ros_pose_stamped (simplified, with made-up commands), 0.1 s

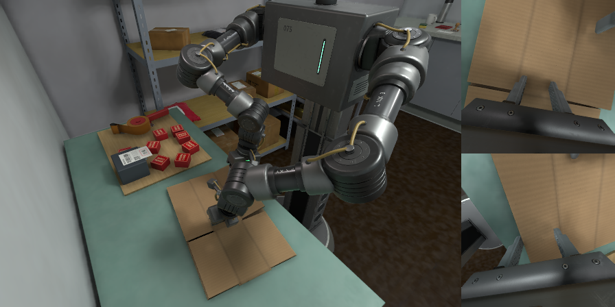R 377 -8 43, 22 -5 -97, 95 -20 23, 62. L 522 89 29, -9 -42 -90, -98 21 -1, 45. Base. Camera 797 508 695, -47 -63 -62, -79 61 -2
right_pose: {position: {x: 0.3766, y: -0.0079, z: 0.0432}, orientation: {x: 0.771, y: 0.626, z: 0.071, w: 0.092}}
right_gripper: {position: 0.0620}
left_pose: {position: {x: 0.5218, y: 0.0891, z: 0.0285}, orientation: {x: 0.611, y: -0.761, z: 0.140, w: 0.170}}
left_gripper: {position: 0.0454}
base: {forward: 0.0000, left: 0.0000, turn_left: 0.000}

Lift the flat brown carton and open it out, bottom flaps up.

right_pose: {position: {x: 0.3911, y: -0.0092, z: 0.0670}, orientation: {x: 0.772, y: 0.624, z: 0.074, w: 0.095}}
right_gripper: {position: 0.0605}
left_pose: {position: {x: 0.5194, y: 0.0898, z: 0.0184}, orientation: {x: 0.609, y: -0.763, z: 0.137, w: 0.170}}
base: {forward: 0.0001, left: 0.0000, turn_left: 0.000}
